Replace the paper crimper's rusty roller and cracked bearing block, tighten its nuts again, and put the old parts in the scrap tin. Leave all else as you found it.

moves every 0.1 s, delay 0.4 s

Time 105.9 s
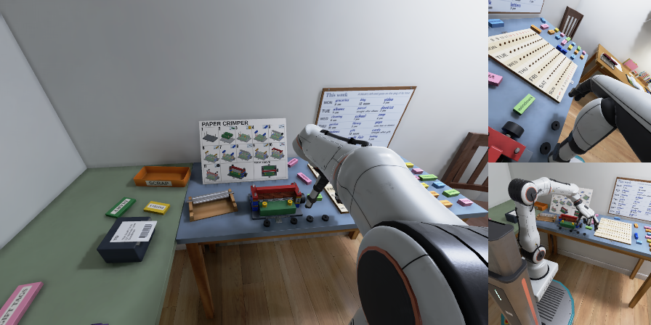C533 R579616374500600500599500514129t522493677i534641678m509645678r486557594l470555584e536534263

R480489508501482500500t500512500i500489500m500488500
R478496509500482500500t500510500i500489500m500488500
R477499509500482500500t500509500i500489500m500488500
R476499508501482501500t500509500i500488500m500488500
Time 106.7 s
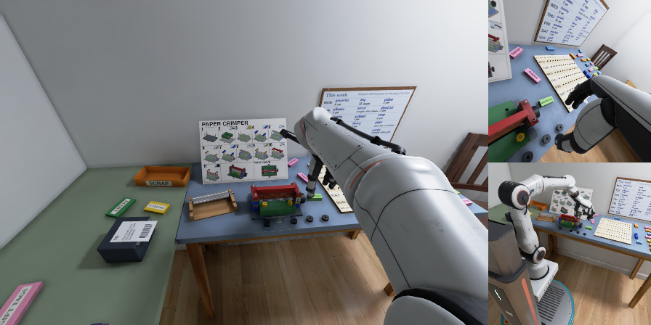C533 R565605379500600500578500563069t521521677i534610678m509613678r486557594l470555584e536534252

R476500509501482501500t500504500i500496500m500494500
R477500509501482501500t500504500m500496500
R477500509501482501500t500504499i500497499m500498499
R477499509501482501500t501515496i499493498m500494497r499501497l500501498
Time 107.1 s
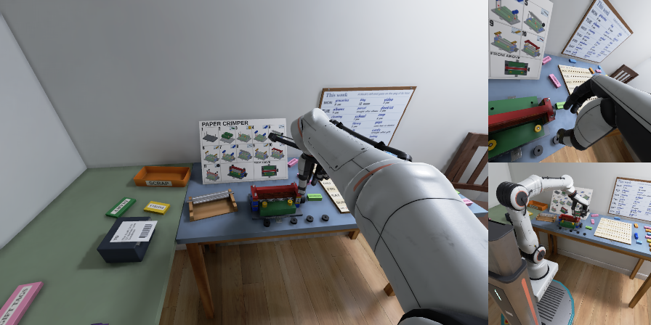C533 R555605383501600500556500583043t521533677i534596678m509599678r486557594l470555584e536535250

R477500508500482502500t500503499i500499499m500498499r499501500l500501500
R477501509500482502500t501508498i500497499m500495499r500501498l500500498
R477503509501482501500t499494502i501504501m500503502r500500502l500499501
R478507508501482501500r500500501
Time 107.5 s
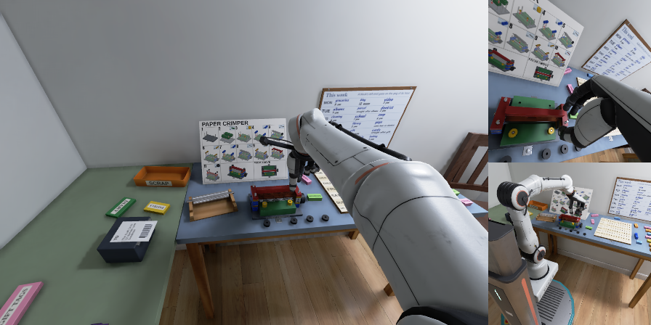C533 R544605388501600500531499595031t522540676i533592677m509594677r486557593l470556584e536534251

R485514505500483502500
R492521503500485502500
R497522502501491501500
R500518500
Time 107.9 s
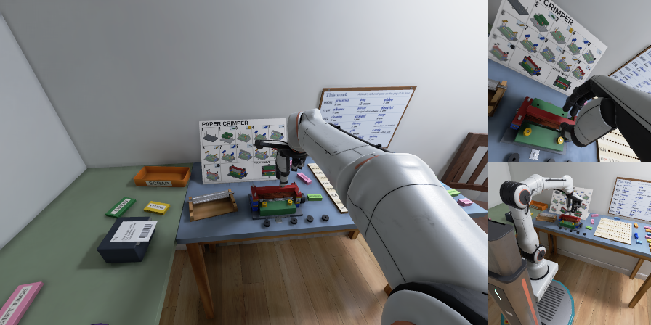C533 R534606391501600500504500600032t521540676i534593678m509594678r486557593l469555584e536534255

R501510499
hold
R500500499
hold
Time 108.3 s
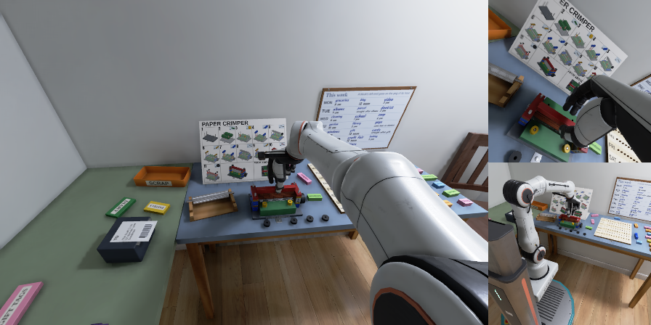C533 R532615392501600500489500599034t521539677i534594678m509595678r486557594l469555584e536534258

hold
R499500499499500501500
R498501498
hold
hold
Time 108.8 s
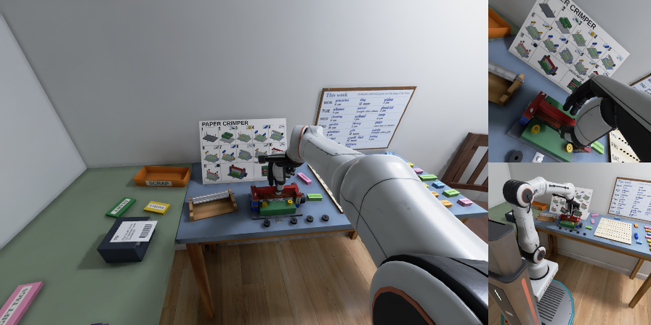C533 R532616392500600501489499599034t521539677i534594678m509595678r486557594l469555584e536534258

hold
R500500499500501499500t500503500i500498500m500497500
Rt500506500i500496500m500495500
Rm500495500
R501500500t500505500i500496500m500495500
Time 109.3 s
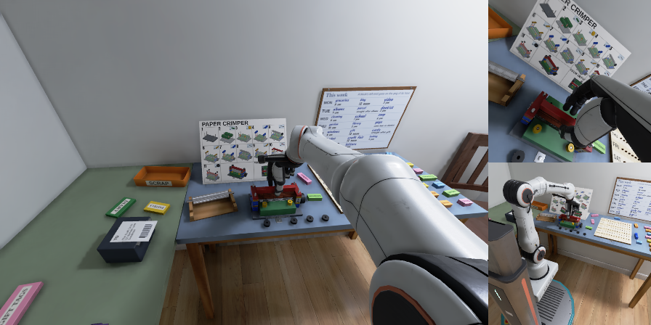C533 R531616392499600500489500599034t521539677i534594678m509595678r486557594l469555584e536534258

Rt500504500i500496500m500495500
Rt500504500i500496500m500495500
Rt500504500i500496500m500495500
Rt500504500i500496500m500494500
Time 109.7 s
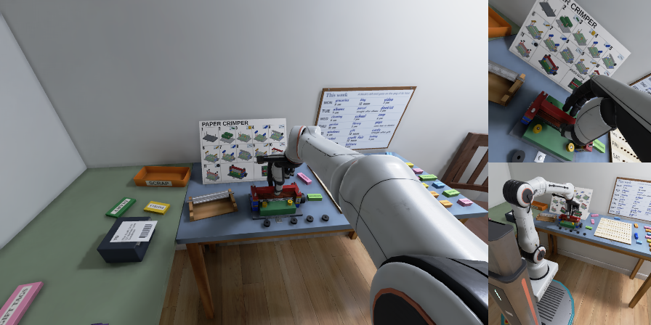C533 R531616392500600500490500600025t521544677i534590678m509590678r486557594l469555584e536534258

Rt500499500i500496500m500500499
Rt500502499i499500500m500498499
Rt501513496i499496498m500493497r500500498l501501499
Rt502524492i498491496m499487495r500500496l501501496
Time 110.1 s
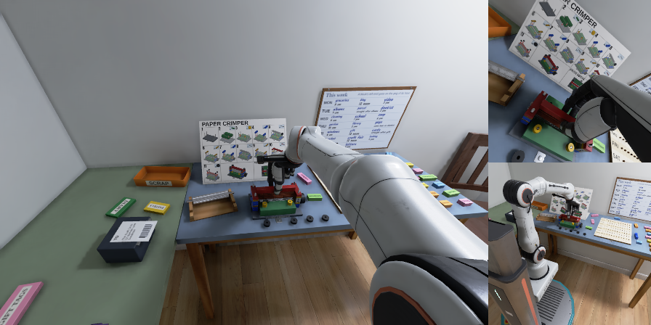C533 R531616392500600500490500600016t521548677i534585678m509585679r486557594l469555584e536534258

Rt503530489i498486495m499484493r500500496
Rr500500496l501501496
Rr500500496l501501497
Rr500501496l501501497
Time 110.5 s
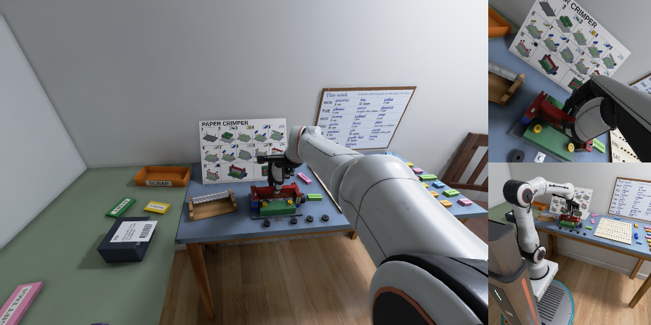C533 R531617392500600500490500600013t521550676i534584677m509584678r486557592l470556583e536534258

Rr500501496l500501497
hold
Rr500501496l500501497
R500498499
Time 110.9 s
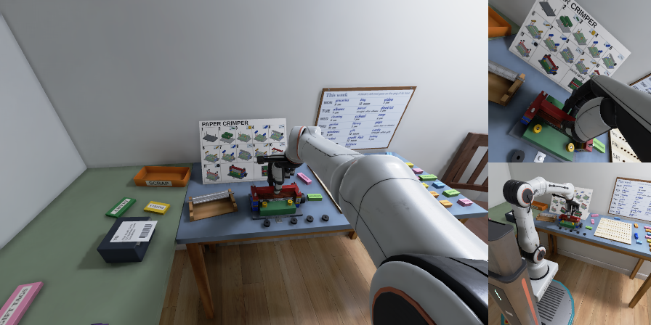C533 R531617392500600500490500600012t521550676i534583677m509583678r486557586l470557578e536534258

R500491499r499501497l500501497
R500482499
R500472499r499502498
R497467497
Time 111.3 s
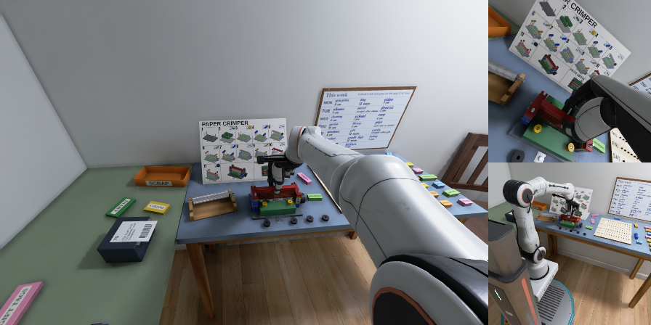C533 R531616392500600500490500600012t521550676i534583677m509584678r486559582l469558574e536534258

R485470491500499500500
R472476485500498500500
R463487481500498499500
R457495478500498500500
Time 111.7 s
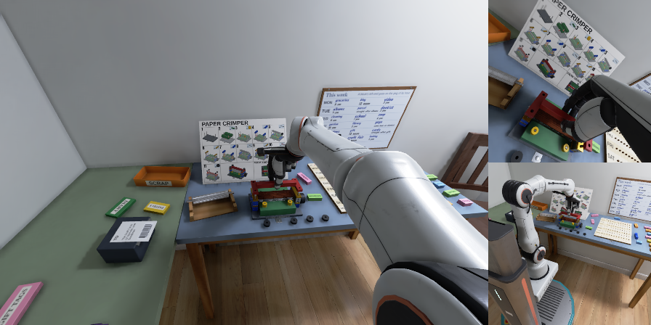C533 R530605391500600500490500600012t521550676i534584678m509584679r485560580l469559572e536534256

R455499477499497500500
R456499477499497500500
R456499477499497501500
R456499477
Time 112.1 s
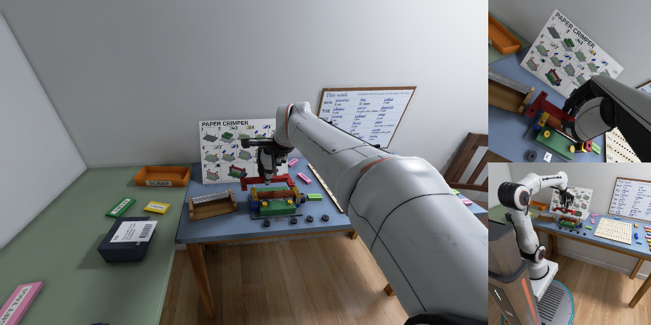C533 R516600384501600501488500599012t521550676i534584678m509584679r485560580l469559572e538535249

R457499478500498501500
R457501478500497501500
R462512481499497501500
R471524485499497501500
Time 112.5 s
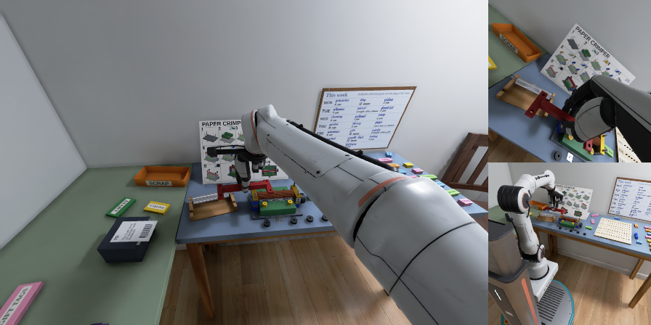C533 R496600374501600500484500599012t521550676i534584678m509584679r485560580l469559572e543536246

R485537492
R496545498499498501500
R501546500499498501500
R503542500500498501500
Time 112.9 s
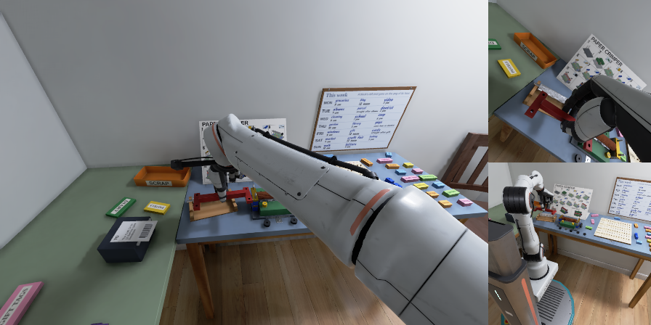C533 R480606365501600500480500598012t521550676i534584678m509584679r485560580l469559572e547536247

R502535500
R502527500
R502518500
R502512500
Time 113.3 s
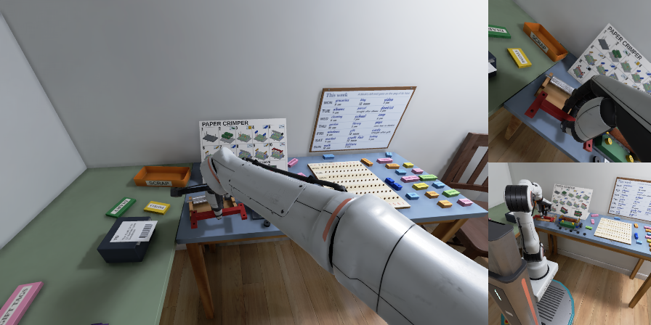C533 R478625365501600499477501597012t521550676i534584678m509584679r485560580l469559572e545535250

R501505500
hold
R501500500500499500500
hold
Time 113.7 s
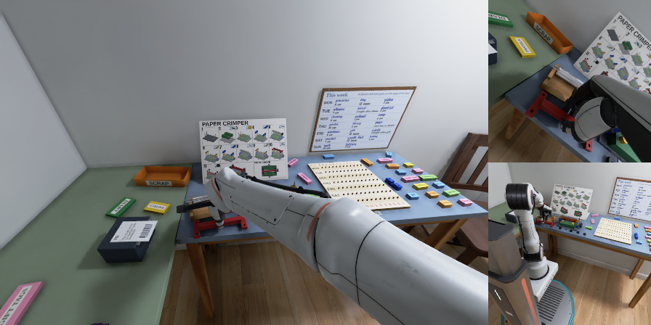C533 R478635365500600500477500597012t521550676i534584678m509584679r485560580l469559572e543535252

hold
R501499500t502521493i498490497m499488495
R501498500t501507498i499497499m500496498
R501497500t500499500i500501500m500501500
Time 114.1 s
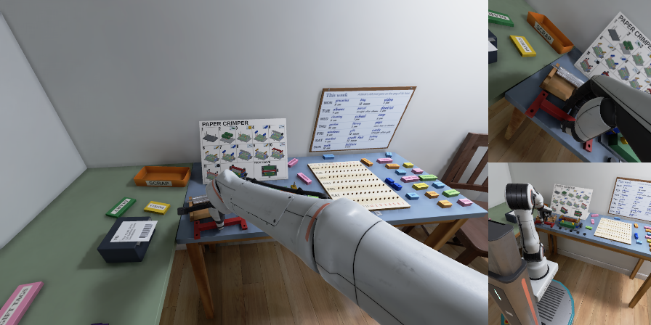C533 R478635365500600500476500597012t521550676i534583677m509583678r485560580l469559572e543535253

Rt500499500i500501500m500501500
R500496500t500499500i500502500m500502500
R500495500t500499500i500502500m500502500
R500494499t500495500i500506500m500506500r500499502l500499502
R501491499t500488499i500511500m500511499r501496504
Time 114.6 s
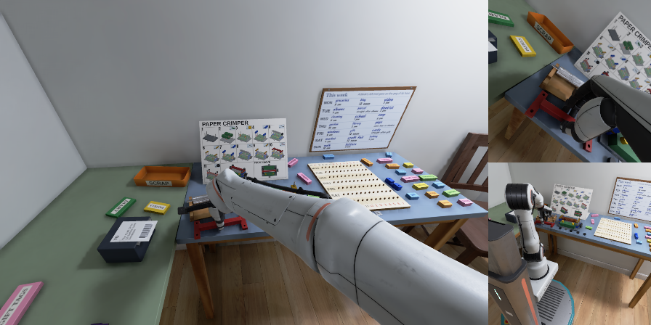C533 R479634365500600500476500597016t521548677i534585678m509585679r485560580l469559572e543535252

R501485500t500484500i500515500m500515499r500498508l501497507
R501477500t500483500i500517500m500516500r500499506l501499504
R500469500500501500500t500484500i500518500m500516500r500500504l502497505
R501461500500502500500t500483500i500517500m500517500r500500503l501498504
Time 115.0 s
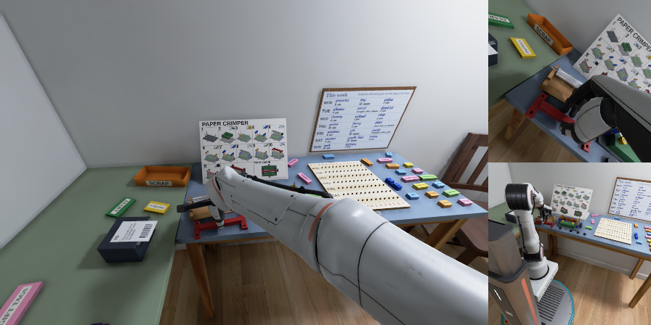C533 R478632365500600500476500597028t521542676i534592678m509592678r486558582l469558574e544535251

R506456502i500510500r500500503
R513456505499501500500r500500503l500500503
R527470510499502500500r500500503
R541487516500502500500r500500503l500501502
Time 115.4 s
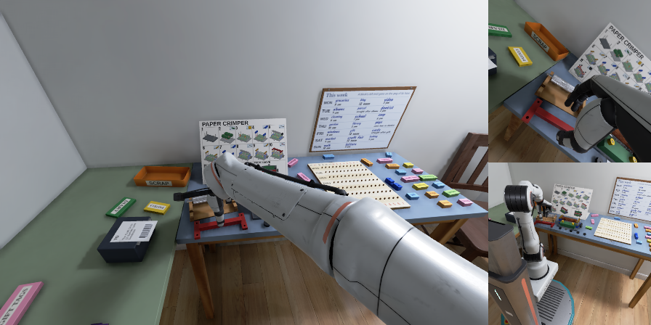C533 R479619365500600500478500598072t521520676i534614678m509613678r486557589l470555581e546535248

R548497519500502500500
R551499519500502500500
R549500518500502499500
R549500519500502499500
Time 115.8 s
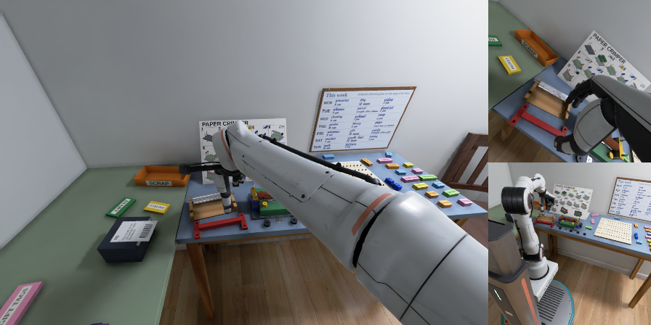C533 R489606369500600500480500598084t521514676i534618678m509619678r486557593l470555584e545536245

R549501519501502499500
R549501519501503499500
R549500518
R550500518500502499500
